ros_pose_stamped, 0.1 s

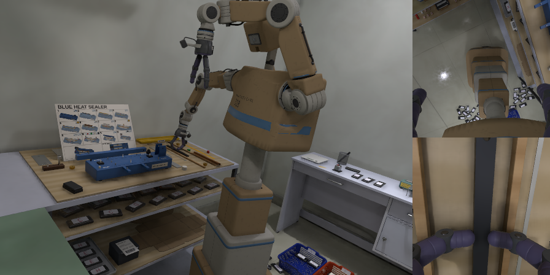R 161 -660 12, 20 8 -98, 90 37 22, 13, tips 0 -15 129, 0 15 130. L 342 58 524, 0 0 -100, 0 -100 0, 126, tips 0 75 146, 0 -74 147. Base. Camera 722 1052 600, -39 -88 -25, -92 37 15
right_pose: {position: {x: 0.1608, y: -0.6601, z: 0.0116}, orientation: {x: 0.555, y: 0.824, z: 0.092, w: 0.061}}
right_gripper: {position: 0.0129}
right_thumb: {thumb_x: 0.0000, thumb_y: -0.0149, thumb_z: 0.1293}
right_index: {index_x: 0.0000, index_y: 0.0146, index_z: 0.1301}
left_pose: {position: {x: 0.3417, y: 0.0580, z: 0.5237}, orientation: {x: -1.000, y: 0.000, z: 0.001, w: 0.001}}
left_gripper: {position: 0.1261}
left_thumb: {thumb_x: 0.0000, thumb_y: 0.0746, thumb_z: 0.1460}
left_index: {index_x: 0.0000, index_y: -0.0740, index_z: 0.1465}
base: {forward: 0.0000, left: 0.0000, turn_left: 0.000}

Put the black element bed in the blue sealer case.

right_pose: {position: {x: 0.1623, y: -0.6578, z: 0.0434}, orientation: {x: 0.553, y: 0.825, z: 0.097, w: 0.065}}
right_gripper: {position: 0.0000}
right_thumb: {thumb_x: 0.0000, thumb_y: -0.0119, thumb_z: 0.1280}
right_index: {index_x: 0.0000, index_y: 0.0101, index_z: 0.1284}
left_pose: {position: {x: 0.3418, y: 0.0576, z: 0.5239}, orientation: {x: -1.000, y: 0.000, z: 0.001, w: 0.002}}
base: {forward: 0.0001, left: -0.0002, turn_left: 0.000}
